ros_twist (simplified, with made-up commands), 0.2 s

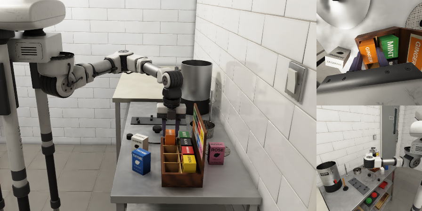R 674 -17 89, 0 0 -100, 100 -1 0, 39. Base. Camera 590 -1136 607, 3 94 -34, 100 -2 2

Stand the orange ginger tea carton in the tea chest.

twist: {linear: {x: 0.000, y: -0.001, z: -0.030}, angular: {x: 0.00, y: 0.00, z: 0.00}}
gripper: {position: 0.054}
cmd_vel: {linear: {x: 0.000, y: 0.000}, angular: {z: 0.00}}
